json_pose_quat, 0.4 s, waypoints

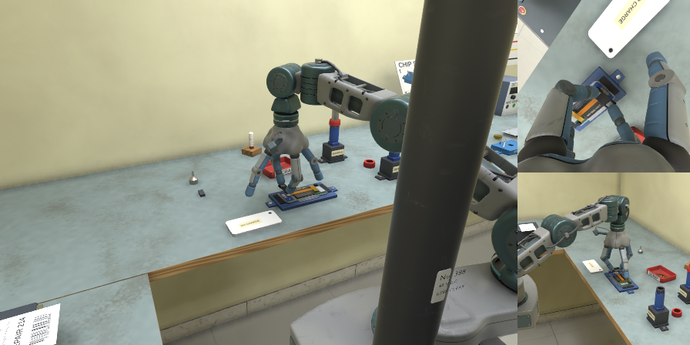R 512 54 52, 1 0 -100, 100 10 1, 30, tips 0 -25 156, 99 0 155, 0 24 156, -99 0 155. Base. Camera -247 356 465, 87 -26 -42, -30 -95 -3
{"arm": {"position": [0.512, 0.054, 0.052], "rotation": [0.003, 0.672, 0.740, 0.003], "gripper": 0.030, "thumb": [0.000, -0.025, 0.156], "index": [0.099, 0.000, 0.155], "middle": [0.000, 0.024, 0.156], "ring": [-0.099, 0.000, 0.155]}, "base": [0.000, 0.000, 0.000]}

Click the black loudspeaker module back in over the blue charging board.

{"arm": {"position": [0.511, 0.053, 0.046], "rotation": [0.001, 0.672, 0.741, 0.001], "gripper": 0.015, "thumb": [0.000, -0.010, 0.149], "index": [0.098, 0.000, 0.155], "middle": [0.000, 0.000, 0.143], "ring": [-0.098, 0.000, 0.155]}}
